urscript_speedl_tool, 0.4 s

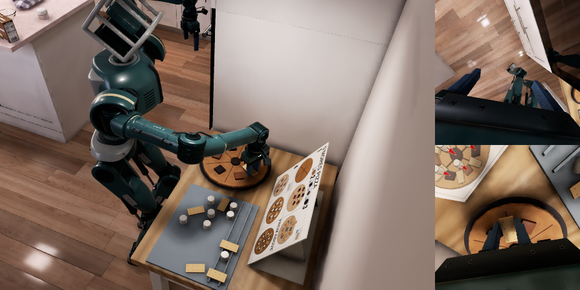R 175 1120 1002, 0 100 0, -79 0 -61, 30. L -102 912 1639, 1 100 0, 45 0 -89, 110. Base. Camera 1176, 2 70 71, 100 -3 0

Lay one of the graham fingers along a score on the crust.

speedl(in_tool([-0.001, 0.000, 0.005, 0.00, 0.00, 0.00]), a=5) # right
rq_move(190) # right
speedl(in_tool([0.000, 0.000, 0.000, 0.00, 0.00, 0.00]), a=5) # left
rq_move(0) # left
set_base([0.000, 0.000, 0.000])
